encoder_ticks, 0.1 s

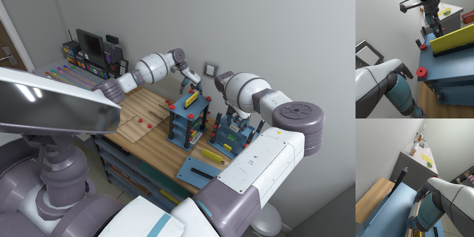R joints 120 24 -115 75 90 -105 150, 800 -202 208, -1 3 -100, -24 -97 -3, 30, tips 22 23 153, 22 94 155, 9 55 80. L joints 93 21 -56 45 88 -76 -51, 940 132 204, -1 1 -100, -37 93 1, 74, tips 21 6 153, 21 -121 155, 9 -55 92. Torso joints 514. Base. Camera 16 -265 890, 66 34 -67, 50 -86 5
3411,2320,736,2901,3067,858,3756,30,22,23,153,22,94,155,9,55,80,3106,2282,1414,2565,3044,1183,1465,74,21,6,153,21,-121,155,9,-55,92,514,0,0,2048

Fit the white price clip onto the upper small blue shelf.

3412,2320,736,2901,3067,857,3756,31,22,23,153,22,94,155,9,55,86,3106,2282,1414,2566,3044,1183,1465,74,21,6,153,21,-121,155,9,-55,92,514,0,0,2048
